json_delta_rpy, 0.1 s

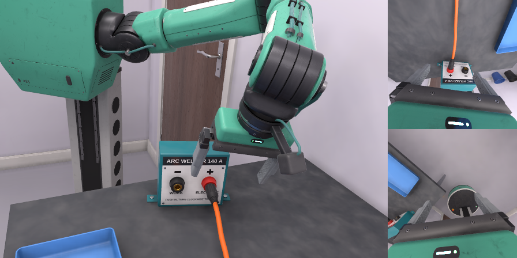R 569 103 236, 0 0 -100, 0 -100 0, 110. L 466 578 149, -29 -24 -93, 33 -93 13, 110. Base. Camera 913 589 430, -89 -16 -43, -21 97 8

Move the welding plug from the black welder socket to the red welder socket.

{"done": true}
